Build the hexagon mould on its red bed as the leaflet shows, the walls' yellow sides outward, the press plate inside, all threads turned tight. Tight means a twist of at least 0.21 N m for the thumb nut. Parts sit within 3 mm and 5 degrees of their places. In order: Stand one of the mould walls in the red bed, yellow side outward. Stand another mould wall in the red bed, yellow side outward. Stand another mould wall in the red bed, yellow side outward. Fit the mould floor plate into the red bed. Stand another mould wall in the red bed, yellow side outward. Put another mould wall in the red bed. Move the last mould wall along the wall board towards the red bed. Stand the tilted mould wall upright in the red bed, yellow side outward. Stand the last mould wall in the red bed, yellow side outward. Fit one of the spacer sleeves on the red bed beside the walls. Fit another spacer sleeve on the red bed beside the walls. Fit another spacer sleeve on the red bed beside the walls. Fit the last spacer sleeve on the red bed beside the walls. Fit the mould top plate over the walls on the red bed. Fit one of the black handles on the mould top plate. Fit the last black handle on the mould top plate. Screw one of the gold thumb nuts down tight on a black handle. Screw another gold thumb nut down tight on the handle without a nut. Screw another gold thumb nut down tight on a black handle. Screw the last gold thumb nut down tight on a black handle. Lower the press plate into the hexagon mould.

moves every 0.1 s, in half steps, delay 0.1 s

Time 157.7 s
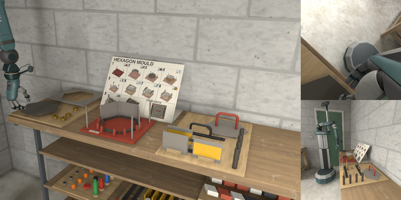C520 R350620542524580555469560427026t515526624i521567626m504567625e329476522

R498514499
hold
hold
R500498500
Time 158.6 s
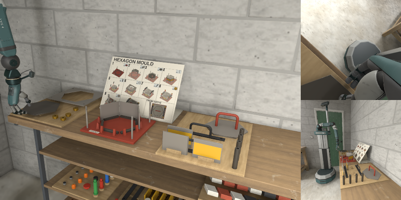C520 R350626543524580555469560426026t515526624i521567626m504567625e330481522

R504528505
R502514501
hold
Ri500501500
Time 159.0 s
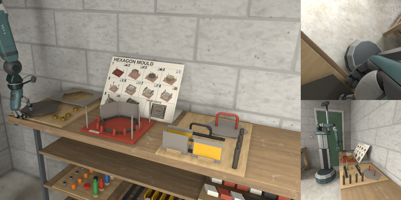C520 R351630544524580555469560426025t515526624i521566625m504567625e330485523

hold
Ri500502500
R502498501
R500498503
R504498508
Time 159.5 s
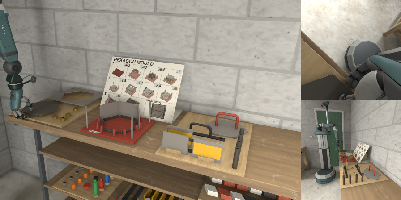C520 R351630544524580555469560426026t515526624i521567625m504567625e330485523

R505498514
R507500518
R506500515501500498500
R504496511506500495500i500499500
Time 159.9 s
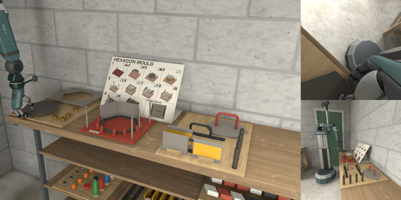C520 R352630547524580555469560427026t515526624i521568625m504567625e329486523

R502490507511500488500
R499486504516500485500
R499484504519500482500
R500486507515500486500i500495499
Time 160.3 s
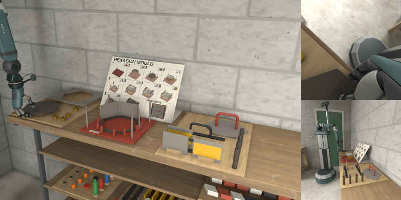C520 R353628548530573562474569432029t515526624i521571626m504569626e329484524

R503488512509500492500
R506492515505500496500i500494499m500497499
R506490515
R506480512i499494499
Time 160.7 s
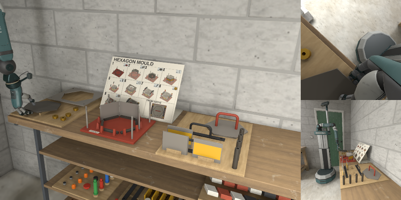C520 R354626551534567566478574437027t515526624i521569626m504568625e328483524

R504468511499500502500
R504462511498500503500m501498500
R504464508496500505500i500496499
R504476505
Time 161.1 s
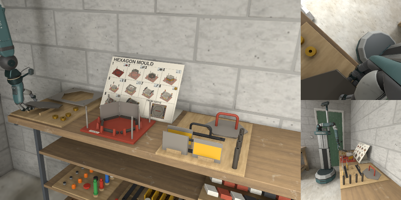C520 R355620553533568566477573436027t515526624i521568626m504568626e327477524

R502488501
R500496500500500500500
Ri500494499
R500496500
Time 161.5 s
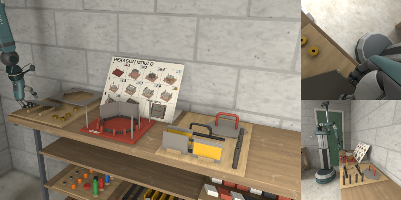C520 R355618554532569565476572435027t515526624i521568626m505568626e327476524

R502488504499500502500i500494498m499497498
R506476512498500503500
R510462523496500505500
R514452531495498504500
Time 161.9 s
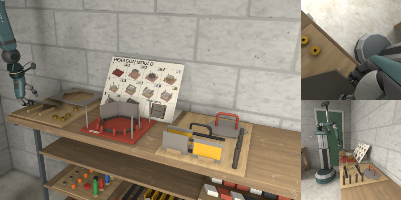C520 R356614556531570564475571434026t515526624i521567625m504567625e326473524

R517448538494498505500
R519448542492498507500m500498500
R519450544491500508500
R521454549490500510500
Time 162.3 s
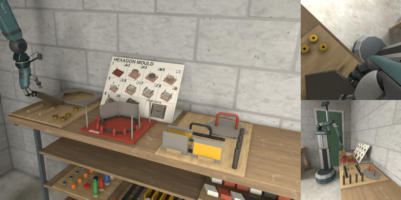C520 R359605563527575560472566430026t515526624i521567625m504567625e324467524

R523460553488500509500
R523466553491500508500i500496500
R523472550492500507500
R521480546492500507500i499498500m501499500
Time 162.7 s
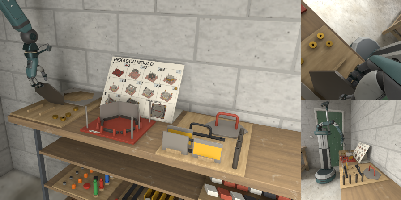C520 R363597573523581555468559426025t515526624i521565625m504566625e323468525

R517490538494500505500
R511500528i500499500
R507516518m500501500
R505528514500500500500i501500500
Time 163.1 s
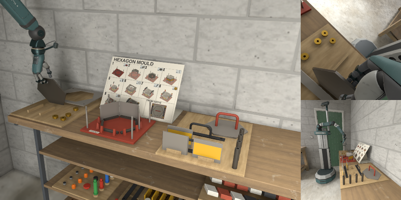C520 R366597579521583552467556424024t515526624i521565625m505566625e323474527

R504538511
R506538512i500500499
R504534511
R503526510i499500500
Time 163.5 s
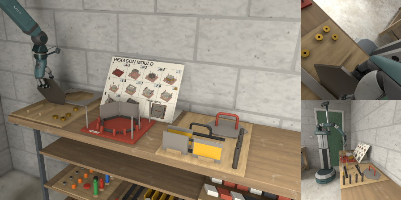C520 R367605581521583552467556424026t515526624i521567625m504567625e323483528

R501514506m499500500
hold
hold
Rt500504500i500499500
hold
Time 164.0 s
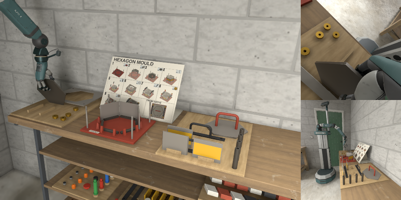C520 R367607582521583552467556424027t515527624i521568626m504569625e323485528

Rt500504500i500499500m501500500
Rt500503500
Rt500503500
Rm500499500
Rt500503501
hold
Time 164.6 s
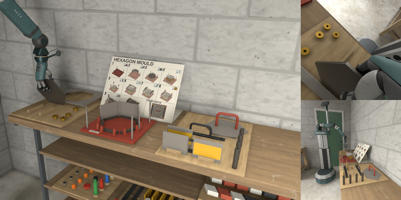C520 R367607582521583552467556424021t516533624i521569626m504570626e323485528

Rt499504500
Rt499506500
Rt500506500
Rt500505500
